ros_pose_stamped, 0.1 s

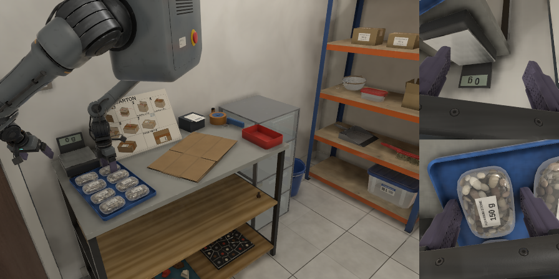R 389 -157 18, 0 0 -100, -86 50 0, 76. L 587 10 163, 18 -55 -82, 95 31 0, 94. Base. Camera -379 809 714, 25 -86 -44, -96 -26 -3
right_pose: {position: {x: 0.3886, y: -0.1574, z: 0.0184}, orientation: {x: 0.499, y: -0.867, z: -0.002, w: 0.000}}
right_gripper: {position: 0.0760}
left_pose: {position: {x: 0.5867, y: 0.0098, z: 0.1626}, orientation: {x: 0.561, y: 0.771, z: -0.177, w: 0.244}}
left_gripper: {position: 0.0940}
base: {forward: 0.0000, left: 0.0000, turn_left: 0.000}

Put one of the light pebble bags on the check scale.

right_pose: {position: {x: 0.3888, y: -0.1574, z: 0.0186}, orientation: {x: 0.499, y: -0.867, z: -0.002, w: 0.000}}
right_gripper: {position: 0.0400}
